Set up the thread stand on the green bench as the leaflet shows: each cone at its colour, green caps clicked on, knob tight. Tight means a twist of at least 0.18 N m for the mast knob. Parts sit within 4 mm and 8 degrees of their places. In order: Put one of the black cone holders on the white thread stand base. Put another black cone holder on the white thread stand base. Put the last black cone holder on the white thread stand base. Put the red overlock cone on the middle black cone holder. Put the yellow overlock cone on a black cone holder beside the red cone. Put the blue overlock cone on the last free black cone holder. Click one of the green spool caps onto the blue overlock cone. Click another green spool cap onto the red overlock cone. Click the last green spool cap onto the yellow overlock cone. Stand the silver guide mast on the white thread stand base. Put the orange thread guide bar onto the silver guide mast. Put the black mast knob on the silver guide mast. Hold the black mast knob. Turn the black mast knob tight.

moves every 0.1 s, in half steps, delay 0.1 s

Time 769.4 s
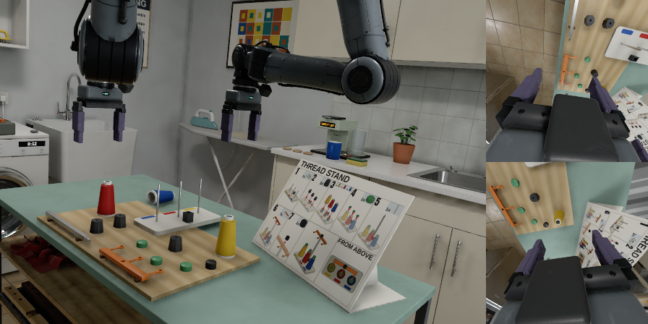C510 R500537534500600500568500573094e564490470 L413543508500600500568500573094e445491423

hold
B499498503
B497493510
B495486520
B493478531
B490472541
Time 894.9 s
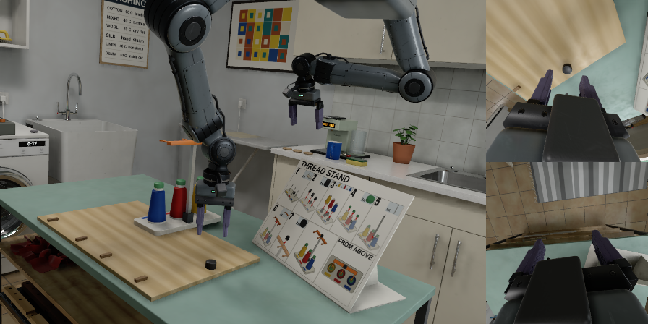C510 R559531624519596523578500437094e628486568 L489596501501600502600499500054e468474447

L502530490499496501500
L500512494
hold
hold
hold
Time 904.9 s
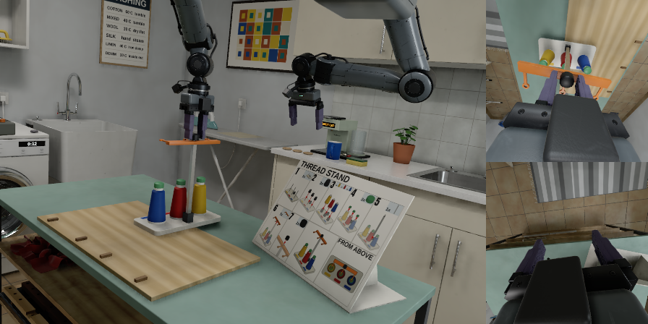C510 R559531624519596522578499437094e628486568 L466544569500600500442500418038e457443503

L500500500500402500500
L500500500500402500500
L500500500500402500500
L500500500500402500500
L501500499500402500500
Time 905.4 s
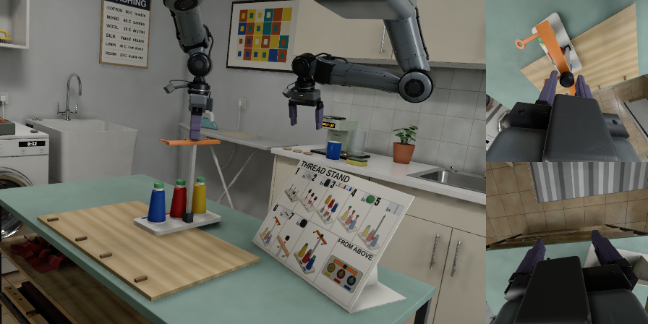C510 R559531624519596522578500437094e628486568 L466544569500600500532500405038e459450500

L500502500500402500500e507516496
L500502500500402500500e501502501
L501500501500402500500e500498503
L500498500500404500500e501500501
L500500500500402500500e503502500
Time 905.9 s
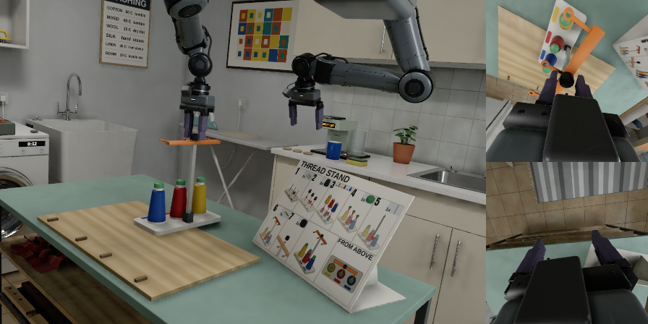C510 R559531624519596522578500437094e628486568 L466544569500600500595500470038e460452500

L500500500500402500500e501502499
L500500500500402500500e499498501
L500500500500424500500
L500500500500464500500
hold
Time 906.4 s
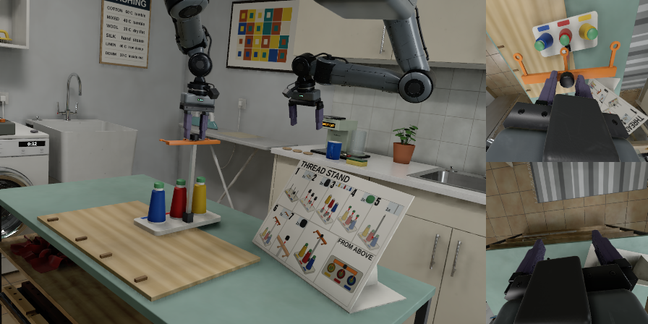C510 R559531624519596523578500437094e628486568 L466544569500600500589500546038e460452500

hold
L500500500500502500462
hold
hold
hold
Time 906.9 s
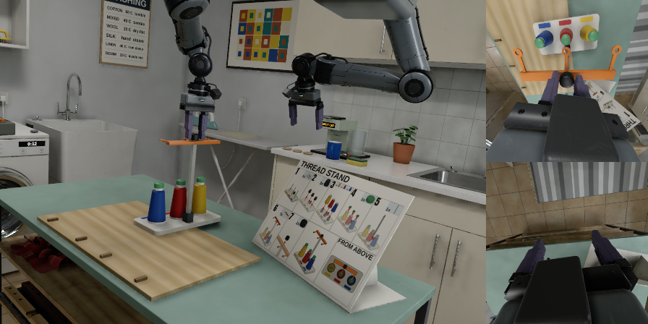C510 R559531624519596522578500437094e628486568 L466544569500600500587500549027e461453500

hold
hold
L500500500500524500500e494488502
L500500500500566500500
L499500501500594500500
L500500500500604500500
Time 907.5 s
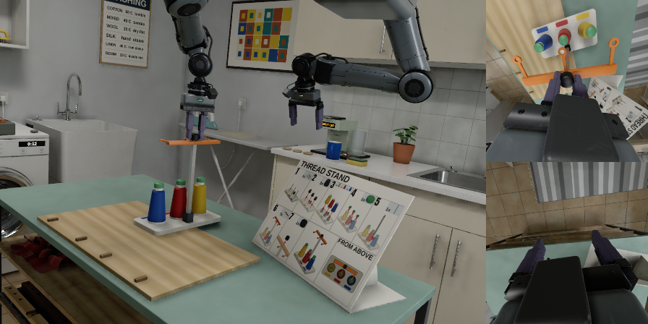C510 R559531624519596522578500437094e628486568 L466544569500600500598500518026e459449501

L500500500500606500500
L500500500500606500500e492468512
L501500501500604500500
L501500501500604500500
L500500500500604500500
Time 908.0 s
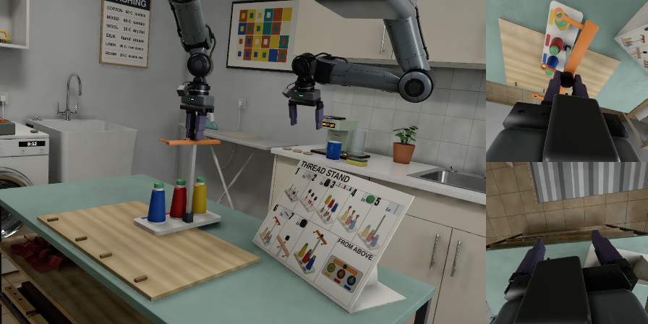C510 R559531624519596523578500437094e628486568 L466544569500600500575500434026e458443504

L500500500500606500500
L500500500500604500500
L500500500500604500500e499464520
L500500500500606500500
L500498500500606500500
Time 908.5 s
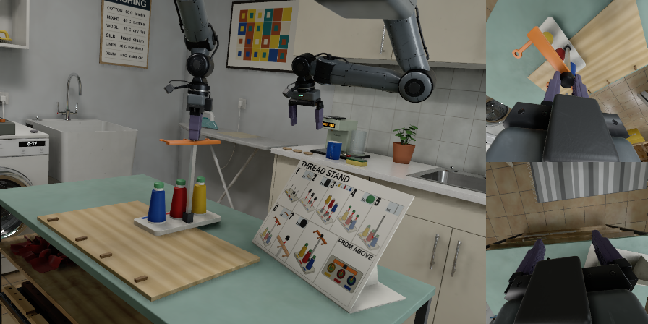C510 R559531624519596523578500437094e628486568 L466544569500600500485500401026e457435508

L500498500500604500500
L500500500500604500500
L500498500500604500500
L500498500500604500500e504488510
L500500500500604500500e501496501
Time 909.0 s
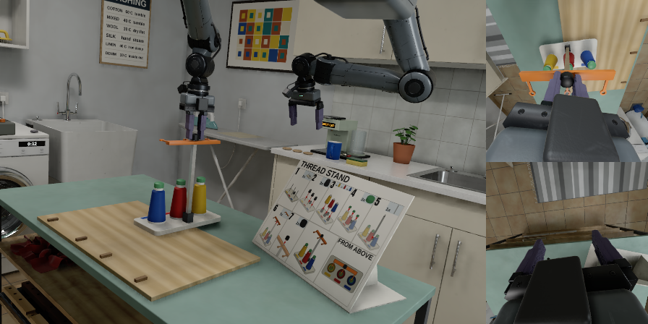C510 R559531624519596523578500437094e628486568 L466544569501600500408501460026e458426513

L500500500500606500500e501498501
L500500500500606500500e501498501
L500500500500604500500e499504496
L500500500500604500500e500498497
L500500500500604500500e503492503
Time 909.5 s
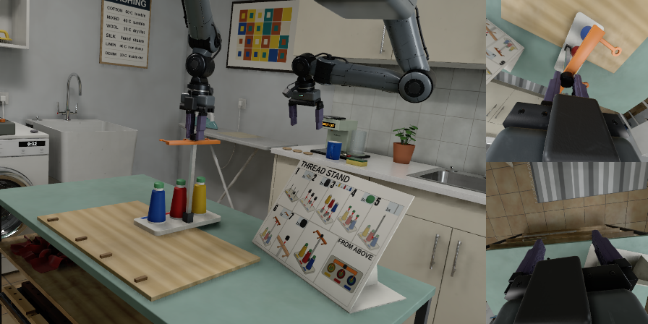C510 R559531624519596522578500437094e628486568 L466544569501600500423501564026e458426513

L500498500500582500500
L500498500500538500500
hold
hold
L499498501500500500500
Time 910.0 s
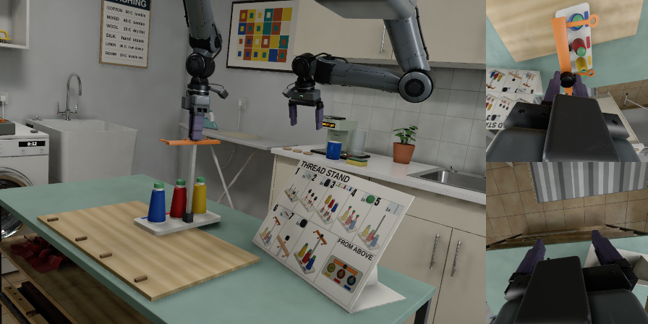C510 R559531624519596522578499437094e628486568 L466544569500600500460500592026e459424514

hold
L500500500500500500512
hold
hold
hold
hold
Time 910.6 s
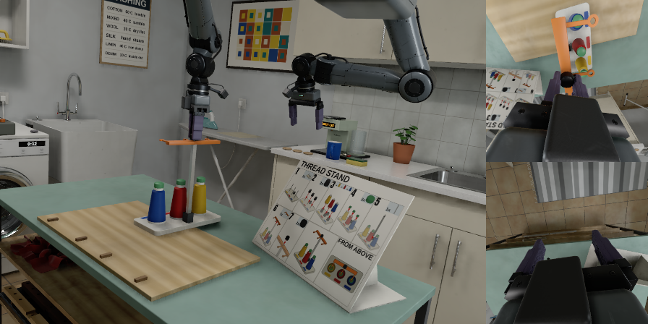C510 R559531624519596522578500437094e628486568 L466544569500600500460501592033e459424514

hold
L500500500500478500500
L500500500501436501500
L499500499501406501500
L499500499500398500500
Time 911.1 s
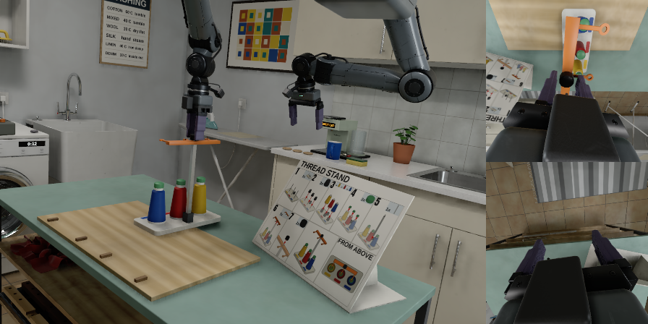C510 R559531624519596522578500437094e628486568 L466544569500600500433500574038e458426513

L499500501500398500500
L501500501500398500500
L501500499500398500500
L499500499499398501500
L500502500499398501500
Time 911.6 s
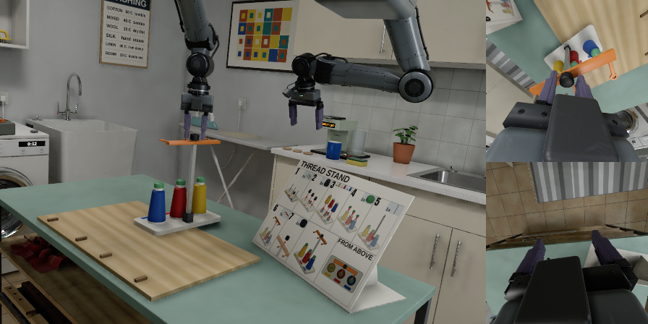C510 R559531624519596522578500437094e628486568 L466544569500600500401500486038e457435507

L501502501500398500500
L500500500500396500500
L500500500499398501500
L500500500499398501500
L500500500500398500500
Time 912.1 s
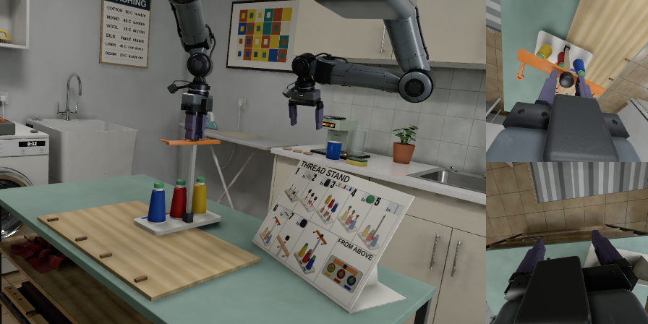C510 R559531624519596522578500437094e628486568 L466544569500600499466499406038e459445503

L499500499500398500500
L500500500499398501500
L501500501499398501500
L501500501500398500500e504512496
L500502500500398500500e500504497
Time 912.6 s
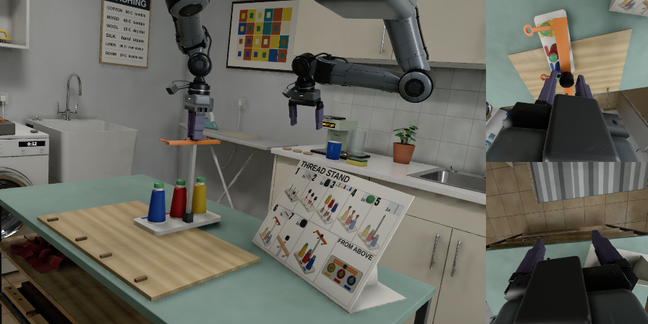C510 R559531624519596522578499437094e628486568 L466544569501600499560499420038e460451501

L500500500499398501500e499498499
L501500499499398501500e500502500
L500500500500398500500e499500499
L500500500500398500500
L499498501499396501500e501502499
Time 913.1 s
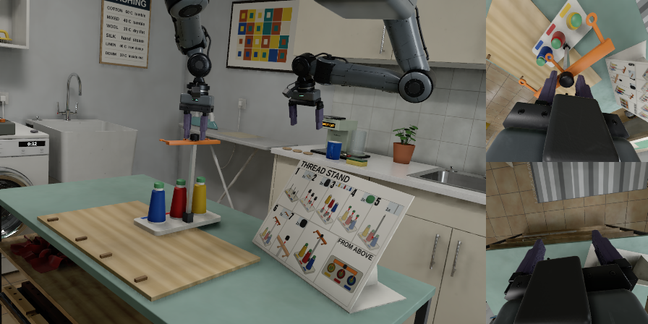C510 R559531624519596522578500437094e628486568 L466544569501600500600499495038e460452501

L500502500499420501500
L499500501500464500500
L501500499500492500500
hold
L500500500500500500462
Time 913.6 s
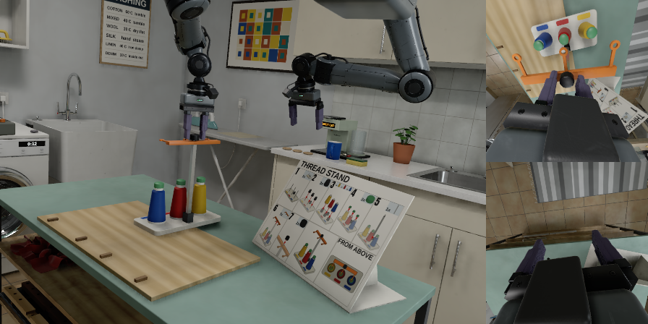C510 R559531624519596522578500437094e628486568 L466544569501600499592500540038e461453500

L500500500
hold
hold
hold
hold
L500500500500524500500
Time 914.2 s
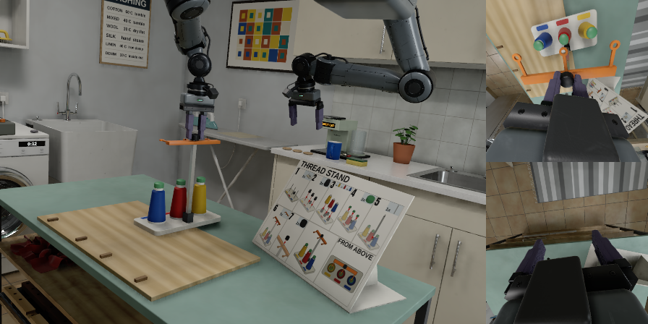C510 R559531624519596522578500437094e628486568 L466544569501600499592500540026e461453500

L500500500501566499500e491480505
L500500500501596499500
L501500501501604499500
L501500501500604500500
L500500500500604500500
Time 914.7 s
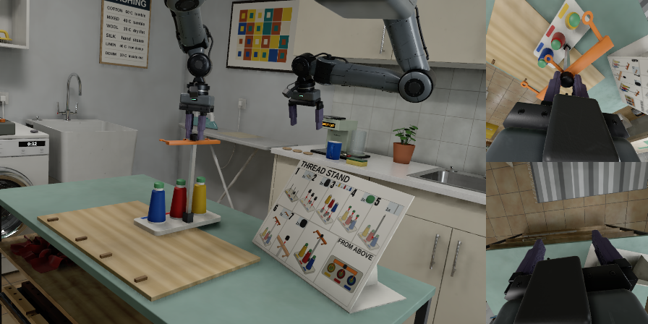C510 R559531624519596522578499437094e628486568 L466544569500600499591499459026e459447503

L500500500500606497500
L501500499500606497500e492468512
L501500499500604500500
L501500499500604500500
L500500500499604499500
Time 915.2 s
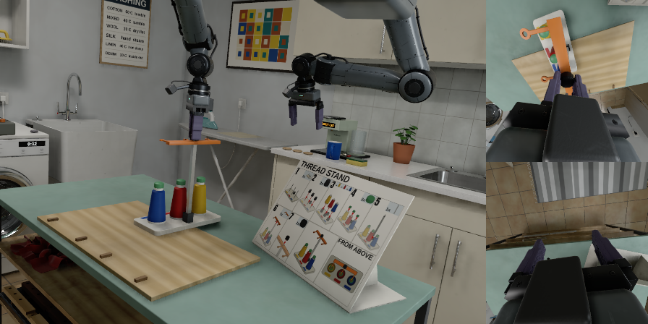C510 R559531624519596523578499437094e628486568 L466544569500600499525499403026e457440505

L500500500499606499500
L499500499500604500500e500464518
L499500499500604500500
L500500500500606500500
L500500500500604500500
